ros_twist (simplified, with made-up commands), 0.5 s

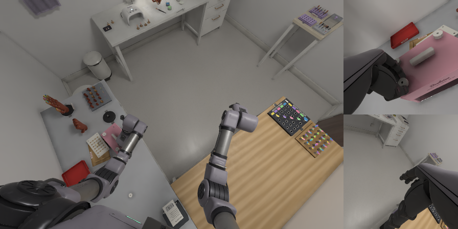R 597 -185 315, 0 0 -100, 100 0 0, 96, tips 15 -12 123, 26 105 124, 5 106 125, -16 106 122, -40 102 103. L 251 371 134, 1 0 -100, 95 -31 0, 16, tips 15 -30 124, 22 -62 125, 5 -60 125, -12 -42 56, -28 -40 51. Base. Camera 212 21 1052, 34 14 -93, 38 -93 0

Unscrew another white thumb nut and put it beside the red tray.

right_twist: {linear: {x: 0.000, y: 0.000, z: 0.000}, angular: {x: 0.00, y: 0.00, z: 0.00}}
right_gripper: {position: 0.096}
right_thumb: {thumb_x: 0.000, thumb_y: 0.000, thumb_z: 0.000}
right_index: {index_x: 0.000, index_y: 0.000, index_z: 0.000}
right_middle: {middle_x: 0.000, middle_y: 0.000, middle_z: 0.000}
right_ring: {ring_x: 0.000, ring_y: 0.000, ring_z: 0.000}
right_little: {little_x: 0.000, little_y: 0.000, little_z: 0.000}
left_twist: {linear: {x: 0.000, y: 0.001, z: 0.000}, angular: {x: 0.00, y: 0.00, z: -0.24}}
left_gripper: {position: 0.023}
left_thumb: {thumb_x: -0.006, thumb_y: 0.040, thumb_z: 0.009}
left_index: {index_x: 0.002, index_y: -0.022, index_z: 0.004}
left_middle: {middle_x: 0.000, middle_y: -0.020, middle_z: 0.005}
left_ring: {ring_x: 0.000, ring_y: 0.000, ring_z: 0.000}
left_little: {little_x: 0.000, little_y: 0.000, little_z: 0.000}
cmd_vel: {linear: {x: 0.000, y: 0.000}, angular: {z: 0.000}}
